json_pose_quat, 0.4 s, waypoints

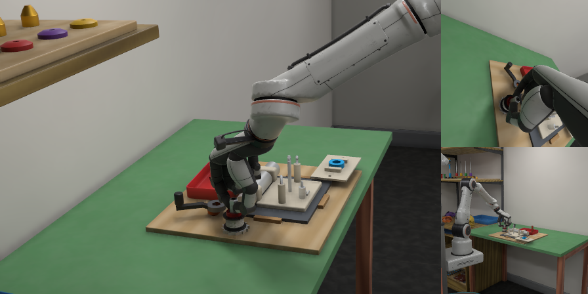R 623 177 54, 0 0 -100, 89 -45 0, 3, tips 25 47 154, 26 80 156, 9 62 101, -14 57 91, -30 56 81. Base. Camera -66 1254 659, 52 -78 -34, -84 -53 -6
{"arm": {"position": [0.623, 0.177, 0.054], "rotation": [0.001, -0.852, -0.523, 0.002], "gripper": 0.003, "thumb": [0.025, 0.047, 0.154], "index": [0.026, 0.080, 0.156], "middle": [0.009, 0.062, 0.101], "ring": [-0.014, 0.057, 0.091], "little": [-0.030, 0.056, 0.081]}, "base": [0.000, 0.000, 0.000]}

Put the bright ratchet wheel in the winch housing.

{"arm": {"position": [0.621, 0.163, 0.095], "rotation": [0.001, -0.845, -0.535, -0.001], "gripper": 0.000, "thumb": [0.026, 0.061, 0.148], "index": [0.028, 0.066, 0.149], "middle": [0.009, 0.062, 0.094], "ring": [-0.014, 0.058, 0.084], "little": [-0.029, 0.057, 0.076]}}
